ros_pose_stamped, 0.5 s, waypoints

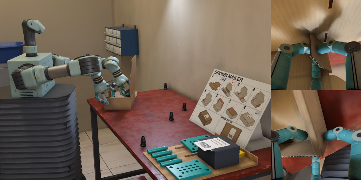R 439 26 42, 29 21 -93, -77 -53 -36, 36, tips 0 -26 130, 20 12 130, -25 15 131. L 557 212 29, 42 3 -91, -32 94 -11, 0, tips 0 12 130, 3 -3 132, -7 -3 132. Base. Camera 627 -1773 604, -1 96 -26, 100 0 -3
right_pose: {position: {x: 0.4387, y: 0.0256, z: 0.0417}, orientation: {x: -0.870, y: 0.458, z: -0.080, w: 0.165}}
right_gripper: {position: 0.0361}
right_thumb: {thumb_x: 0.0000, thumb_y: -0.0261, thumb_z: 0.1300}
right_index: {index_x: 0.0204, index_y: 0.0115, index_z: 0.1303}
right_middle: {middle_x: -0.0245, middle_y: 0.0148, middle_z: 0.1315}
left_pose: {position: {x: 0.5571, y: 0.2122, z: 0.0287}, orientation: {x: -0.169, y: 0.962, z: -0.021, w: 0.214}}
left_gripper: {position: 0.0000}
left_thumb: {thumb_x: 0.0000, thumb_y: 0.0117, thumb_z: 0.1295}
left_index: {index_x: 0.0029, index_y: -0.0034, index_z: 0.1325}
left_middle: {middle_x: -0.0068, middle_y: -0.0033, middle_z: 0.1324}
base: {forward: 0.0000, left: 0.0000, turn_left: 0.000}

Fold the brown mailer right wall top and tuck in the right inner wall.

right_pose: {position: {x: 0.4317, y: 0.0247, z: 0.0123}, orientation: {x: -0.902, y: 0.409, z: -0.069, w: 0.122}}
right_gripper: {position: 0.0146}
right_thumb: {thumb_x: 0.0000, thumb_y: -0.0195, thumb_z: 0.1293}
right_index: {index_x: 0.0132, index_y: 0.0080, index_z: 0.1274}
right_middle: {middle_x: -0.0159, middle_y: 0.0091, middle_z: 0.1284}
left_pose: {position: {x: 0.5541, y: 0.2105, z: 0.0154}, orientation: {x: -0.170, y: 0.965, z: -0.018, w: 0.199}}
left_gripper: {position: 0.0127}
left_thumb: {thumb_x: 0.0000, thumb_y: -0.0043, thumb_z: 0.1195}
left_index: {index_x: -0.0179, index_y: 0.0100, index_z: 0.1081}
left_middle: {middle_x: 0.0174, middle_y: 0.0101, middle_z: 0.1076}
base: {forward: 0.0000, left: -0.0003, turn_left: 0.000}
